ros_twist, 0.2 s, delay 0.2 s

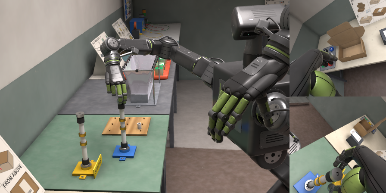R 408 -327 246, -1 0 -100, 6 100 0, 39, tips 15 20 124, 24 74 125, 6 73 125, -10 40 65, -21 39 59. L 327 461 457, 0 0 -100, -100 0 0, 96, tips 15 12 123, 21 -106 124, 4 -106 125, -13 -107 122, -28 -104 102. Base. Camera 657 1010 757, -24 -91 -35, -96 27 -5

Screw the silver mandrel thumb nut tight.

right_twist: {linear: {x: -0.001, y: 0.001, z: 0.002}, angular: {x: 0.03, y: 0.00, z: 2.01}}
right_gripper: {position: 0.039}
right_thumb: {thumb_x: 0.000, thumb_y: 0.000, thumb_z: 0.000}
right_index: {index_x: 0.000, index_y: 0.000, index_z: 0.000}
right_middle: {middle_x: 0.000, middle_y: 0.000, middle_z: 0.000}
right_ring: {ring_x: 0.000, ring_y: 0.000, ring_z: 0.000}
right_little: {little_x: 0.000, little_y: 0.000, little_z: 0.000}
left_twist: {linear: {x: 0.002, y: 0.002, z: -0.001}, angular: {x: 0.00, y: 0.00, z: 0.00}}
left_gripper: {position: 0.096}
left_thumb: {thumb_x: 0.000, thumb_y: 0.000, thumb_z: 0.000}
left_index: {index_x: 0.000, index_y: 0.000, index_z: 0.000}
left_middle: {middle_x: 0.000, middle_y: 0.000, middle_z: 0.000}
left_ring: {ring_x: 0.000, ring_y: 0.000, ring_z: 0.000}
left_little: {little_x: 0.000, little_y: 0.000, little_z: 0.000}
cmd_vel: {linear: {x: 0.000, y: 0.000}, angular: {z: 0.00}}
